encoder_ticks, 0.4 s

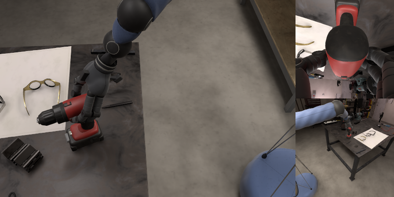R joints 107 17 -124 75 -39 -1 44, 1089 -20 1085, 54 20 -82, -34 94 0, 57, tips 0 -40 177, 15 38 178, -15 40 178. Torso joints 788. Camera 906 489 1822, -4 -59 -81, -100 6 1
3263,2236,637,2899,1606,2040,2545,57,0,-40,177,15,38,178,-15,40,178,788

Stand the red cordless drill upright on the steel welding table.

3272,2239,643,2904,1596,2043,2546,39,0,-10,168,15,15,173,-15,15,172,788
